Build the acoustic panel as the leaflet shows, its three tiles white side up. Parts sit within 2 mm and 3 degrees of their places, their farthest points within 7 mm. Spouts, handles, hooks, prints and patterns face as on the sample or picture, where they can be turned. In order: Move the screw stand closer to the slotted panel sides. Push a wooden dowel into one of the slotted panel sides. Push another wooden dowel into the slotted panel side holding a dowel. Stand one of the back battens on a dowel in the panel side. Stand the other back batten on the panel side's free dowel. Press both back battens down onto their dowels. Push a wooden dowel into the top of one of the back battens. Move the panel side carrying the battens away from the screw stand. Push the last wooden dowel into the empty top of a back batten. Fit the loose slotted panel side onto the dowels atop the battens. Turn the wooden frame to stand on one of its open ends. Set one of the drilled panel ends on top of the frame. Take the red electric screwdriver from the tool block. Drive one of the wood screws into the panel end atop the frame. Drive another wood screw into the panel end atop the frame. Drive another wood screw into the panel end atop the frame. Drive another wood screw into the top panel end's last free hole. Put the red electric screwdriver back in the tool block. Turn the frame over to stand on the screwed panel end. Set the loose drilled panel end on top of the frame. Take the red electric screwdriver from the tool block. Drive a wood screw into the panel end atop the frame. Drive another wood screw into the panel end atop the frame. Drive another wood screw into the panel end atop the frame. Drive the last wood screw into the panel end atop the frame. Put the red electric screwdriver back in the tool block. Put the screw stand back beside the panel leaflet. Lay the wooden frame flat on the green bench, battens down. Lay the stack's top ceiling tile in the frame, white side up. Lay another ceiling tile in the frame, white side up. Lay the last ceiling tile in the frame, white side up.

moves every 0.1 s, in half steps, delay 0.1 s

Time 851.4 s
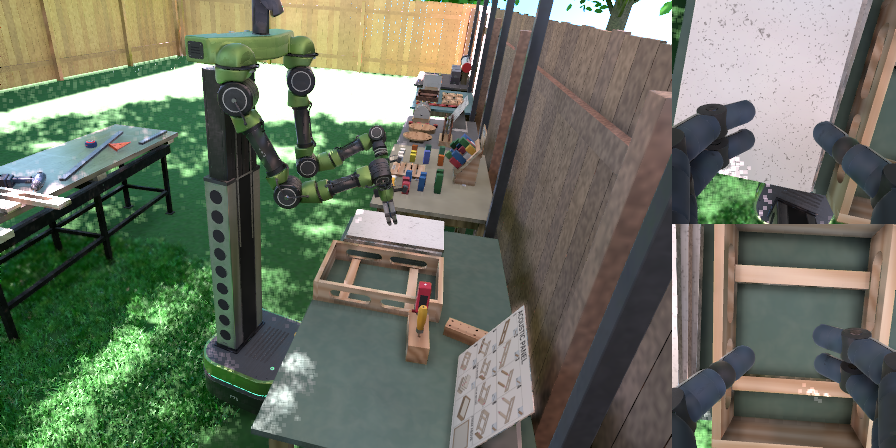C528 R573696660531595499498500400041t500470645i512528647m488529647e472668640 L573696741531595500499500400041t500530646i512471647m488472647e477678745

B497552548
B498545541
B498535532
B499524522
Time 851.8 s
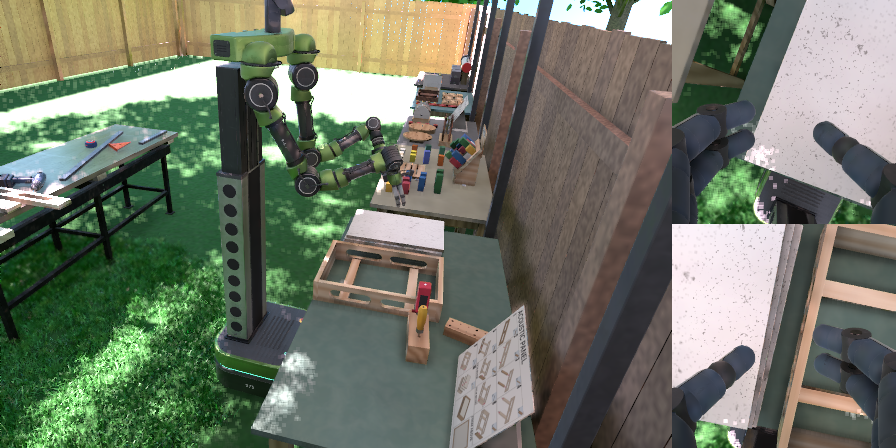C528 R581696696531595503510499401041t500470645i512528647m488529647e483668664 L572696776531595503511500401041t500530646i512471647m488472647e476678768

R497498492 B500512511
hold
hold
hold
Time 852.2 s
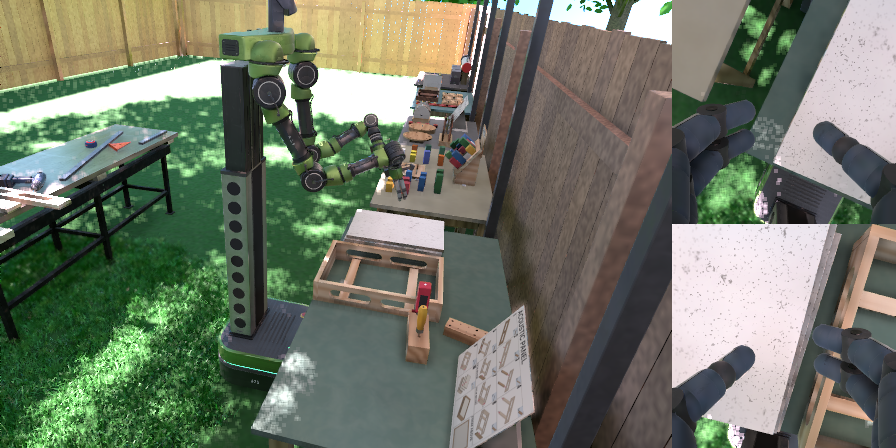C528 R582696701531595503512500401041t500470645i512529647m488529647e485668668 L571696781531595504513500401041t500530646i512471647m488472647e476678772

hold
hold
hold
hold
